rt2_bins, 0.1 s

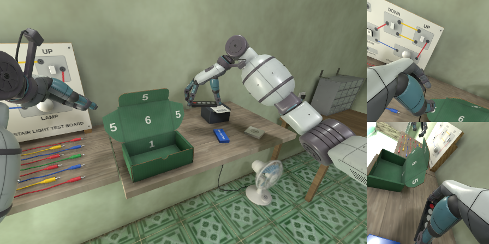R 924 -222 969, 8 -4 -100, 47 88 0, 110, tips 22 -11 153, 30 120 156, 5 120 154. L 874 228 1049, 26 -74 -62, -91 -40 10, 34, tips 21 -31 153, 30 -85 155, 6 -85 154. Base. Camera 298 191 1250, 79 -40 -46, -44 -90 2

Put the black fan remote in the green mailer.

0 114 134 134 127 127 141 50 128 128 128 128 128 128 128 128 128 128 128 128 128 128 128 181 128 128 128 128 128 128 128 128 128 128 128 128
